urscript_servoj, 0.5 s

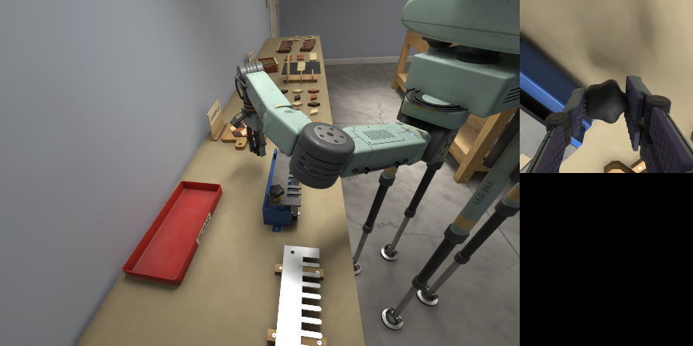R joints -15 104 80 108 73 95 -108, 573 -302 105, 0 1 -100, 23 -97 -1, 36. Torso joints 617. Base. Camera 776 344 565, -22 -73 -65, -93 36 -8
servoj([-0.2589, 1.8141, 1.3929, 1.8806, 1.2788, 1.6667, -1.8850])
rq_move(178)
set_torso([0.617])
set_base([0.000, 0.000, 0.0000])

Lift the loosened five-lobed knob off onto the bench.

servoj([-0.2368, 1.7040, 1.5104, 1.8763, 1.4279, 1.5860, -1.6544])
rq_move(254)
set_base([0.000, 0.000, -0.0001])
